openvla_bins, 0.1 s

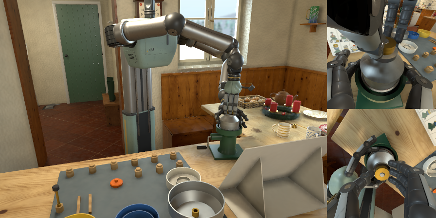R 333 3 1149, 0 96 28, -41 26 -88, 33, tips 0 -26 145, 23 24 146, 0 26 147, -23 23 146. L 331 64 1173, -10 61 -78, -99 -3 11, 84, tips 0 53 145, 23 -78 145, 0 -49 147, -23 -78 145. Base. Camera 607, -2 -95 -31

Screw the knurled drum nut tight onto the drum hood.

128 128 128 128 166 139 58 128 128 128 128 128 128 128 128 128 128 128 128 128 128 128 128 128 128 139 128 128 128 128 128 128 128 128 128 128 128 128 128 128 128
